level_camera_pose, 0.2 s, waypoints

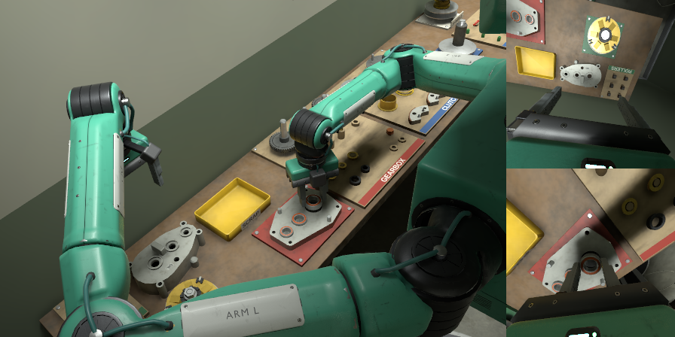R 58 835 800, 0 100 -1, 96 0 28, 40. L -289 618 625, 0 100 1, -66 1 -75, 110. Base. Camera 880, -7 67 74, 99 10 0
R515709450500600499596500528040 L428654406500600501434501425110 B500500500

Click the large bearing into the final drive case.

R515710450500600499596500528028
